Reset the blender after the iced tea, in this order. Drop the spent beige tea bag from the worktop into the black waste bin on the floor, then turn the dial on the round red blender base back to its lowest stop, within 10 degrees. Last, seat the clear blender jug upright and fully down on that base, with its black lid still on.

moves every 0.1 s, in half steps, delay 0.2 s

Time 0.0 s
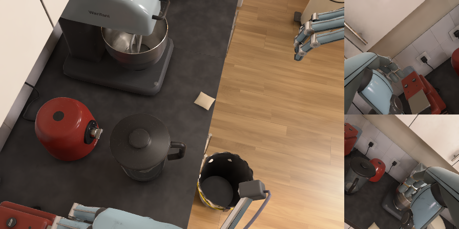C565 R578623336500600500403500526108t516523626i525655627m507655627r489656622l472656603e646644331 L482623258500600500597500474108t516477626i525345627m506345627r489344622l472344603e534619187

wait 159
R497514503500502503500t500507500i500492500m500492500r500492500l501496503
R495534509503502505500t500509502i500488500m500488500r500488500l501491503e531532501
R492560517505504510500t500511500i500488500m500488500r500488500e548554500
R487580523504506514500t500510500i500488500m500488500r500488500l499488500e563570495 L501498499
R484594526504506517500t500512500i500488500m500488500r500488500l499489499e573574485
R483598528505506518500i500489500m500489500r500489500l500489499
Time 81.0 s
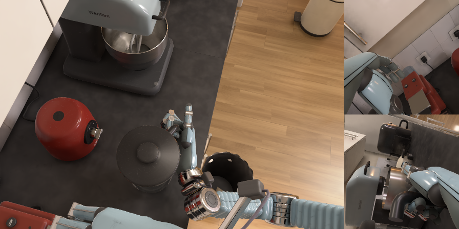C565 R494690336414463536527527592000t558637565i523560561m505580578r487576571l469581581e583737285 L482623259500600500597500474108t516477626i525345627m506345627r489344622l472344603e534619187

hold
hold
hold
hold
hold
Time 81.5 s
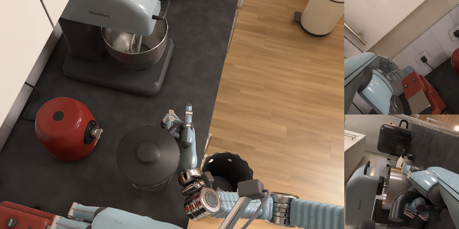C565 R494690336414463536527527592000t558637565i523560561m505580578r487576571l469581581e583737285 L482623259500600500597500474108t516477626i525345627m506345627r489344622l472344603e534619187

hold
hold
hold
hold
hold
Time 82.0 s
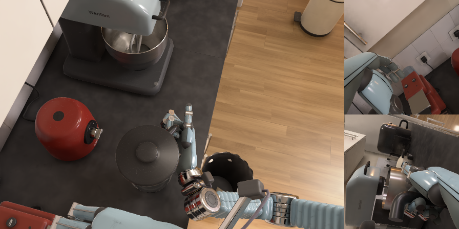C565 R494690336414463536527527592000t558637565i523560561m505580578r487576571l469581581e583737285 L482623259500600500597500474108t516477626i525345627m506345627r489344622l472344603e534619187

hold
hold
R506494508494502500500
R513496522494506500500
R520498537493510502500
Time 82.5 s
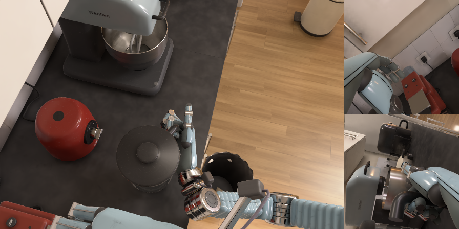C565 R494690336414463536527527592000t558637565i523560561m505580578r487576571l469581581e583737285 L482623259500600500597500474108t516477626i525345627m506345627r489344622l472344603e534619187

R527498551493512502500
R530496559494514500500
R533496562494516500500
R533496562493516502500e503490524
R533496562493516502500
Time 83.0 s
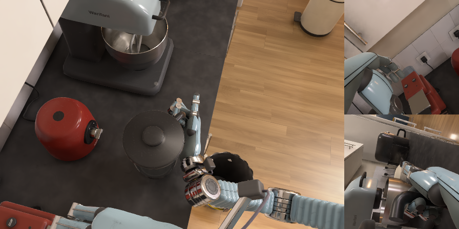C565 R500690348418463544535527589000t558637565i523560561m505580578r487576571l469581581e584736288 L482623258500600500597500474108t516477626i525345627m506345627r489344622l472344603e534619187

R533498562492518500500
R532498561493518502500
R532496561493516502500
R532496561493516502500
R528500555493514502500
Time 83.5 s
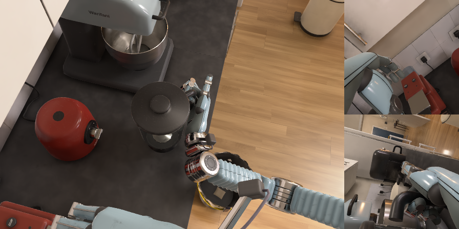C565 R509691366426464556549528583000t558637565i523560561m505580578r487576571l469581581e585733295 L482623259500600500597500474108t516477626i525345627m506345627r489344622l472344603e534619187

R525504547493510502500
R520508534495506503500e511494518
R513514522e512498514
R508514512e509502502
R503512505e504504496
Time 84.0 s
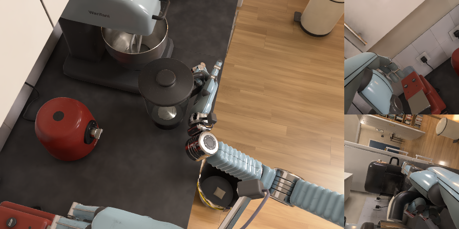C565 R516693381432465564557529577000t558637565i523560562m505580578r487576571l469581581e586731300 L482623259500600500597500474108t516477626i525345627m506345627r489344622l472344603e534619187

R501506501
R501504499
hold
hold
hold
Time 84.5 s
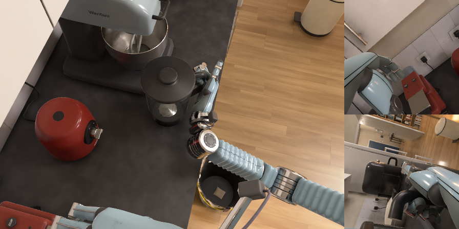C565 R518696383432465565558529576000t558637565i523560562m505580578r487576571l469581581e587731301 L482623258500600500597500474108t516477626i525345627m506345627r489344622l472344603e534619187

hold
hold
hold
hold
hold
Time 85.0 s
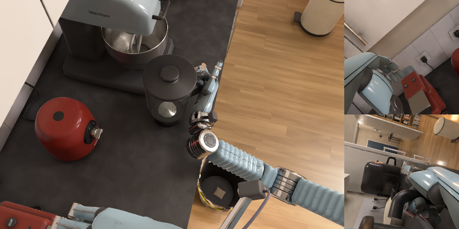C565 R517697383432465565558530576000t558637565i523560561m505580578r487576571l469581581e587731301 L482623258500600500597500474108t516477626i525345627m506345627r489344622l472344603e534619187

hold
hold
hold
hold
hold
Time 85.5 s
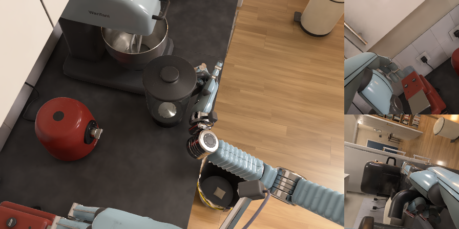C565 R517697383432465565558530576000t558637565i523560561m505580578r487576571l469581581e587731300 L482623258500600500597500474108t516477626i525345627m506345627r489344622l472344603e534619187

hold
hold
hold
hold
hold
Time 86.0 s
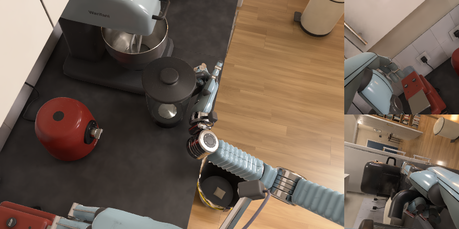C565 R517697383432465565558530576000t558637565i523560561m505580578r487576571l469581581e587731300 L482623258500600500597500474108t516477626i525345627m506345627r489344622l472344603e534619187

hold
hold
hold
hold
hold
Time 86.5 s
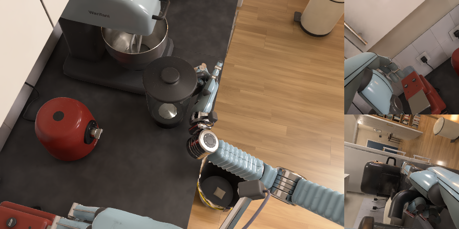C565 R517697383432465565558530576000t558637565i523560561m505580578r487576571l469581581e587731300 L482623258500600500597500474108t516477626i525345627m506345627r489344622l472344603e534619187

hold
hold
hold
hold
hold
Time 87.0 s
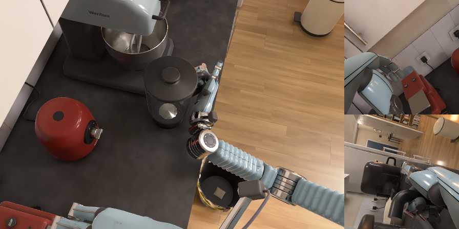C565 R517697383432465565558530576000t558637565i523560561m505580578r487576571l469581581e587731300 L482623258500600500597500474108t516477626i525345627m506345627r489344622l472344603e534619187

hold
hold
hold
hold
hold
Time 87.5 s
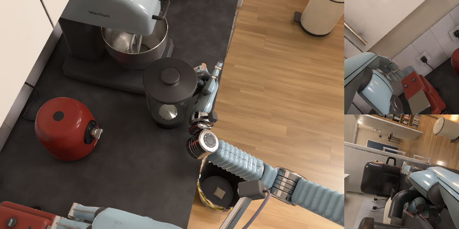C565 R517697383432465565558530576000t558637565i523560561m505580578r487576571l469581581e587731300 L482623258500600500597500474108t516477626i525345627m506345627r489344622l472344603e534619187

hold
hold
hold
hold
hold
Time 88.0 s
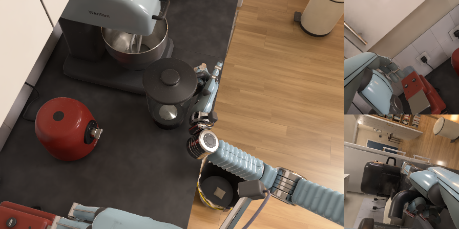C565 R517697383432465565558530576000t558637565i523560561m505580578r487576571l469581581e587731300 L482623258500600500597500474108t516477626i525345627m506345627r489344622l472344603e534619187

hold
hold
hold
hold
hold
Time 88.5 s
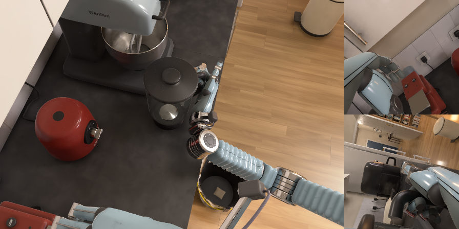C565 R517697383432465565558530576000t558637565i523560561m505580578r487576571l469581581e587731300 L482623258500600500597500474108t516477626i525345627m506345627r489344622l472344603e534619187

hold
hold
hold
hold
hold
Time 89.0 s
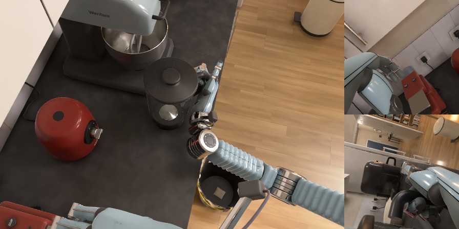C565 R517697383432465565558530576000t558637565i523560561m505580578r487576571l469581581e587731300 L482623258500600500597500474108t516477626i525345627m506345627r489344622l472344603e534619187

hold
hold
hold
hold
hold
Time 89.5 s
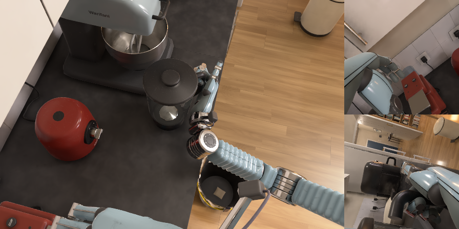C565 R517697383432465565558530576000t558637565i523560561m505580578r487576571l469581581e587731300 L482623258500600500597500474108t516477626i525345627m506345627r489344622l472344603e534619187

R501500499503500500500t501499501i500500504m500501504r500500504l500501501
Rt504498501i499513529m500510521r500509522l500505505
Rt506497502i500544548m500535537r499533539l498519515
Rt506497502i501557541m500544535r499536534l498523515
R501500501500500500500i502558522m500537520l498516511
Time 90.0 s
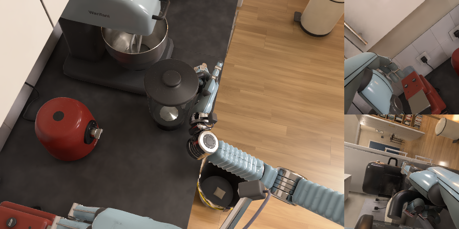C565 R518697383432464564558528576000t559636566i523561569m505581585r488577578l469583583e587731301 L482623258500600500597500474108t516477626i525345627m506345627r489344622l472344603e534619187

Ri501529505m500519505r500514504l499509502
Rt501500500m500508501r500511503
Ri500500501l500502499
R503500497
R508500494
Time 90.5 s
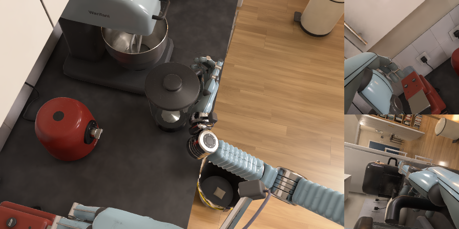C565 R518697383432464565558529576000t565633568i524625612m505627620r487616613l466605598e587731301 L482623258500600500597500474108t516477626i525345627m506345627r489344622l472344603e534619187

R516500491i500499500
R528500487
R536498481
R541498478
R544498472
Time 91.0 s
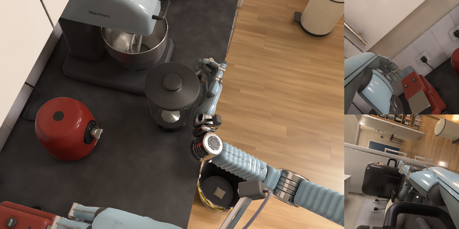C565 R521697381432465564558529576000t566634568i524623613m505629620r487621615l467606597e590734300 L482623258500600500597500474108t516477626i525345627m506345627r489344622l472344603e534619187

R546500466
R548500465
R546498466e540518488
R538498472e535512491
R527498482e524508492
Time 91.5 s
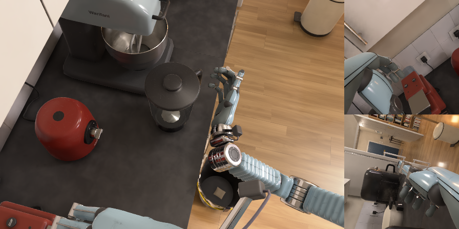C565 R534697373432465564558529576000t566634568i524623613m505629620r487621615l467606597e601740295 L482623258500600500597500474108t516477626i525345627m506345627r489344622l472344603e534619187

R516500488e512506495
hold
hold
hold
hold
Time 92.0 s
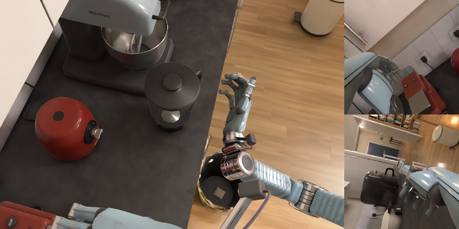C565 R540697368432465565558529576000t566634568i524623613m505629620r487621615l467606597e607742294 L482623258500600500597500474108t516477626i525345627m506345627r489344622l472344603e534619187

hold
hold
hold
hold
hold
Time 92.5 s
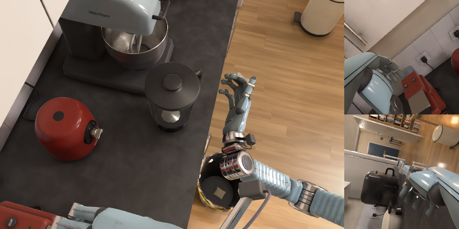C565 R540697368432464565558529576000t566634568i524623613m505629620r487621615l467606597e607742294 L482623258500600500597500474108t516477626i525345627m506345627r489344622l472344603e534619187

hold
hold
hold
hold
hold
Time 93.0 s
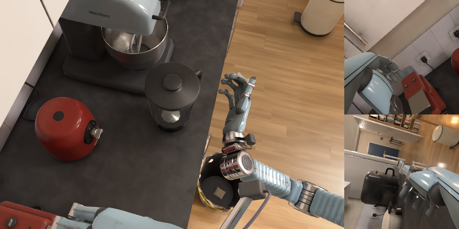C565 R540697368432464565558529576000t566634568i524623613m505629620r487621615l467606597e607742294 L482623258500600500597500474108t516477626i525345627m506345627r489344622l472344603e534619187

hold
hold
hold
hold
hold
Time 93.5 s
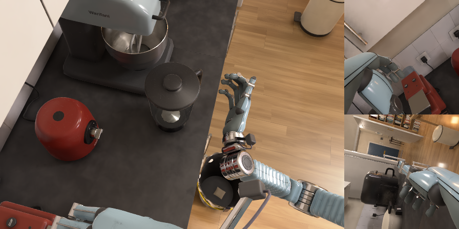C565 R540697368432464565558529576000t566634568i524623613m505629620r487621615l467606597e607742294 L482623258500600500597500474108t516477626i525345627m506345627r489344622l472344603e534619187

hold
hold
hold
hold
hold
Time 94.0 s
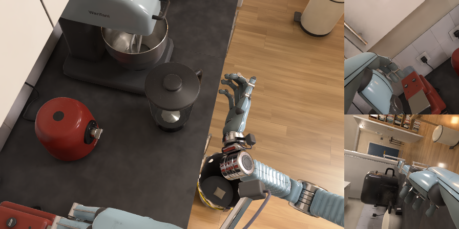C565 R540697368432464565558529576000t566634568i524623613m505629620r487621615l467606597e607742294 L482623258500600500597500474108t516477626i525345627m506345627r489344622l472344603e534619187

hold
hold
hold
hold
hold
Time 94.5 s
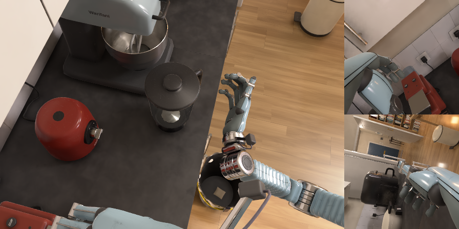C565 R540697368432464565558529576000t566634568i524623613m505629620r487621615l467606597e607742294 L482623258500600500597500474108t516477626i525345627m506345627r489344622l472344603e534619187

Rt502498501i500501501
Rt512483515i500505505m500504501r500502501
Rt510452541i500519512m500509503r500507503l501507507
Rt483422556i501527513m501520506r501519507l503525513
Rt444413546i501524508m501521505r502530507l505540509
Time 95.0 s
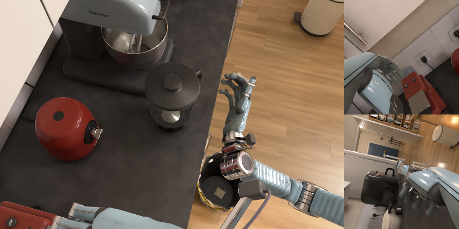C565 R540697368432464565558529576000t569630570i524625615m505630621r487621615l467606597e607742294 L482623258500600500597500474108t516477626i525345627m506345627r489344622l472344603e534619187

Rt447436523r502523504l504540498
Rt467464503m501508501l503523493
Rt487482496i500501500r500506499l502506497
Rt491492497l502501499
Rl501504497
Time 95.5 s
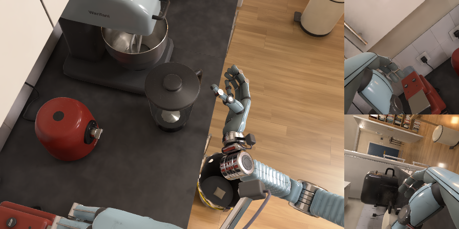C565 R540697368432464565558529576107t525531629i525655627m506654627r489652623l470654604e607742294 L482623258500600500597500474108t516477626i525345627m506345627r489344622l472344603e534619187

Rr500501500
hold
hold
hold
hold
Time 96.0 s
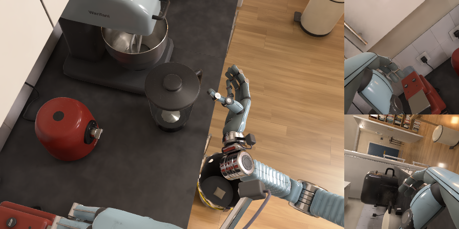C565 R540697368432464565558529576108t516524626i525655627m507656627r488656622l472656603e607742294 L482623258500600500597500474108t516477626i525345627m506345627r489344622l472344603e534619187

hold
hold
hold
hold
hold
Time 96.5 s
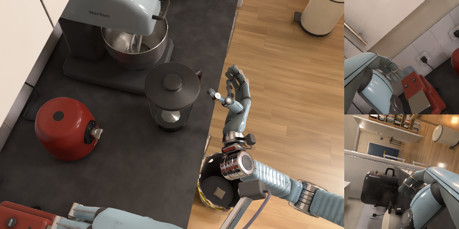C565 R540697368432464565558529576108t516524626i525655627m507656627r488656622l472656603e607742294 L482623258500600500597500474108t516477626i525345627m506345627r489344622l472344603e534619187

hold
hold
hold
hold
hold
